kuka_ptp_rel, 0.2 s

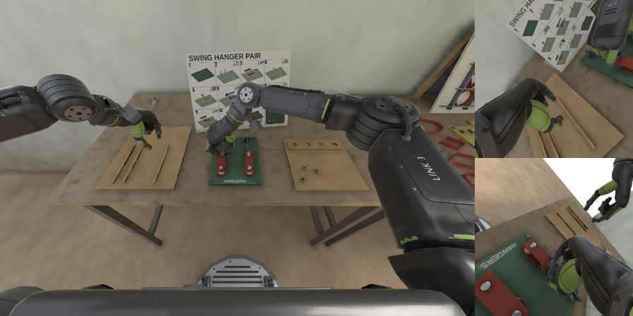R joints 92 15 -97 75 122 -60 -54, 478 58 40, 1 -1 -100, -26 97 -1, 5, tips 17 32 106, 19 60 107, 7 44 64, -10 42 57, -22 41 52. L joints 124 69 -119 119 79 -57 40, 466 267 113, 0 0 -100, -97 26 0, 22, tips 15 -21 124, 15 -72 125, 7 -44 74, -10 -40 66, -21 -39 59. Torso joints 328. Base. Head 0 50. Camera 100 2 462, 64 0 -77, 0 -100 0

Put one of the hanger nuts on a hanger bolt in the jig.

R: PTP_REL {A1 -0.14, A2 0.00, A3 -0.03, A4 0.02, A5 -0.10, A6 0.10, A7 -0.02}
R: GRIP(0.0)
L: GRIP(21.3)
